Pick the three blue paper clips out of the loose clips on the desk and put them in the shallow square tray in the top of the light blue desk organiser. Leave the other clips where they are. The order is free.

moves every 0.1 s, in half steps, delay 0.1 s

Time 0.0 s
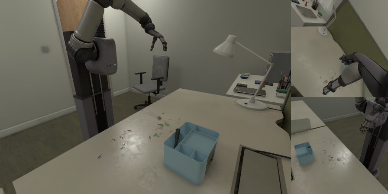C520 R521504471500600500583500444081t513490603i518589604m503590605r489590602e455448424

hold
Rm500499500
Ri498500500m500484499r500491501
Ri496500500m500463488r500464495
Ri496500500m501452468r502446473
Ri497500500m502463463r502455456
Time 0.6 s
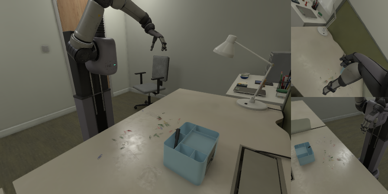C520 R521504471500600500583500444079t513490603i516589604m503573604r489578603e455448424

Rm502482471r502478459
Rm501495487r501496477
Rm500498494
Rm500500496r500500497
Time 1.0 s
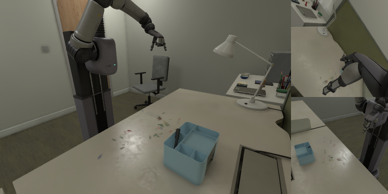C520 R521504471500600500583500444061t513490603i513589604m505536566r491534557e455448424

R500504500
R500518500e500518500
R500536500e500536500
R500554500e500550500
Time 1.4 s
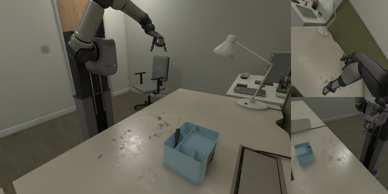C520 R521506471500600500583500444061t513489603i513589604m505537563r491534555e455448424

R500560500e503554501
R499558503e503554501
R499554503e502552499
R500550500e500550500
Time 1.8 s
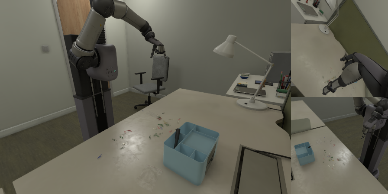C520 R521517471500600500583500444061t513489603i513589604m505537563r491534555e455457424

R500542500e497548499
R500526500e496540500
hold
hold
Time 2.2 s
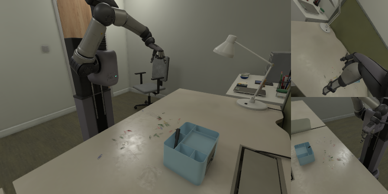C520 R521523471500600500583500444061t513489603i513589604m505537563r491534555e455466424

hold
hold
R497518479500496500500t500502500i500499500
R496536455500492500500t500508501i499492501
R492554427502486499500t500511497i499488495
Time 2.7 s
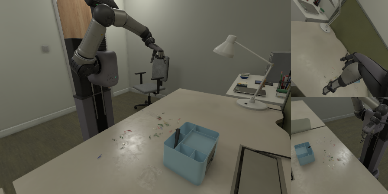C520 R521524470500600500583500444060t513490603i513588604m505537563r491534555e455467424

R490564410501482497500t500514491i500485488
R488572402503480496500t500513487i501488487
R488574402501478497500t500511489i501490491
R488576402502478499500t501511494i501490497
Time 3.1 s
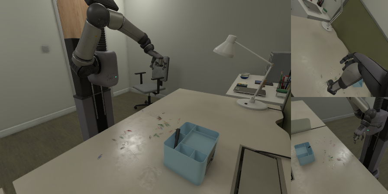C520 R519534456502600501588499453036t513506597i513571595m505537563r491534555e451470410

R489576401502478499500t501510497i501490499
R489576401504478498500t501512499i501488500
R489576399504476498500t501510500i501489500
R487574400501476497500i500495500
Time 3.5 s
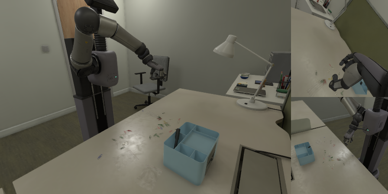C520 R518546440502600502593499463020t514516591i514561592m505537563r491534555e445477394

R489574401501476497500i500496500
R490576403501478497500t500501500i500499500
R494580405502478499500t499496499i501495499m500500499r500500499
R498584408502478499500t500498500i500499500m499500500r501500500
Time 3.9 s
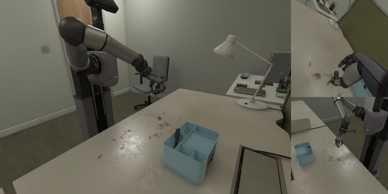C520 R516561421503600504598498479007t515525591i515553592m505537562r491534555e436487381

R503586414502478499500t500500499i500499499m499500500r501500500
R508586423502480499500t500504499i500498499m500500499r500500499
R511582432502482499500t500503500i500501500m501500500r499500500e504548482
R513570445502486499500t500502499i500498499
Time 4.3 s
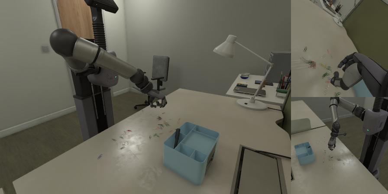C520 R515574407503600506600497491008t514523590i515551591m505536562r492534555e432496375

R514560458501488497500t500502501i500502501m500500501r500500501
R512544471t500501500i500499500
R508532482t501503499i501497499m500500498r500500498
Rt500501500i500501500m500500501r500500501
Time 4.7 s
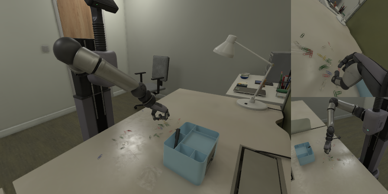C520 R518588397504600508600496500005t514527590i515551591m505536562r492534555e435502373

R501506497500500500500m500500501r500500501
R501500502m500500501r500500501
hold
hold
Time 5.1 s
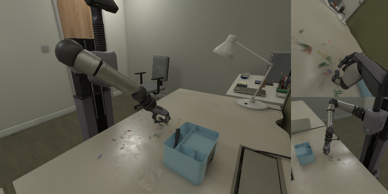C520 R518590395504600508600496500004t515528590i515551591m505536563r492534556e435504373

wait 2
R500498504
hold
R500498504
hold
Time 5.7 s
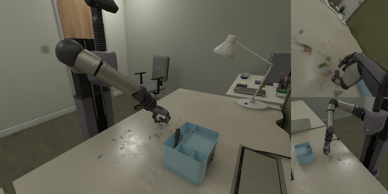C520 R518590395504600508600496500004t515528590i515552591m505536562r491534555e436503373

hold
R509510504501500493500
R515522506500500487500
R517532507499500482500
R515532503499500482500
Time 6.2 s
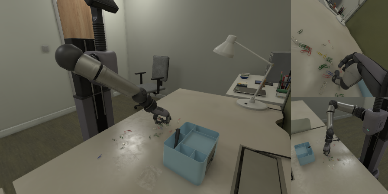C520 R520592396508599508600492500004t515528590i515552591m505536562r491534555e435507372

R510530501500500487500
R505524502501500493500
R502518504
R502510504
